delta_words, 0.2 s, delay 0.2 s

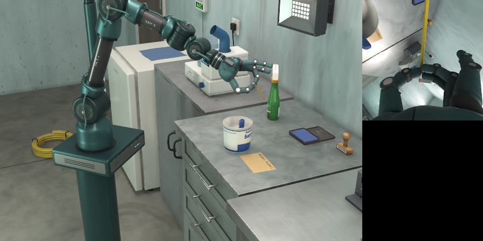R 251 642 1671, 80 45 -39, 59 -66 46, 0, tips 0 -13 129, 35 78 145, 12 6 130, -12 5 131, -35 78 145. Camera 900, -1 42 91, 100 3 0

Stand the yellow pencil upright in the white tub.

R left 30 up 8 away 12 tipnear 35 ccw 15 tipleft 3t500508495i500500500m500495498r500494497l500500500
